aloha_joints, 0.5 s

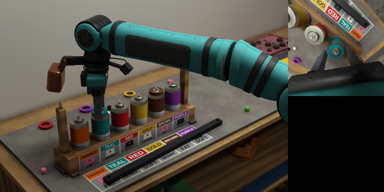R joints -5 8 80 0 92 -28, 734 59 159, 0 0 -100, -54 84 0, 54. Base. Camera 29 897 738, 49 -75 -44, -84 -55 -1
[-0.088, 0.137, 1.402, 0.000, 1.601, -0.481, 0.49, 0.000, 0.000, 0.000]

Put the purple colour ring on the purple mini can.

[-0.084, 0.145, 1.356, 0.000, 1.638, -0.485, 0.51, 0.000, 0.000, 0.000]
